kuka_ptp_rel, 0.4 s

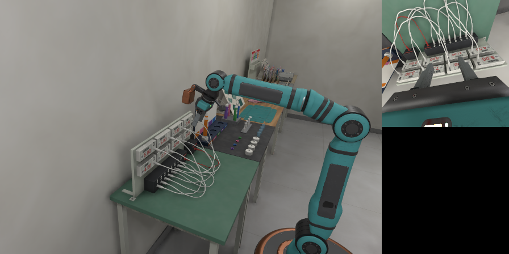R joints 10 -5 90 -1 74 3, 664 -108 341, 35 -8 -93, 22 98 0, 60. Base. Camera 470 1011 795, 18 -90 -39, -97 -22 5

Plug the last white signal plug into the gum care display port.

PTP_REL {A1 -0.07, A2 -0.60, A3 -0.14, A4 -0.06, A5 1.05, A6 -0.01}
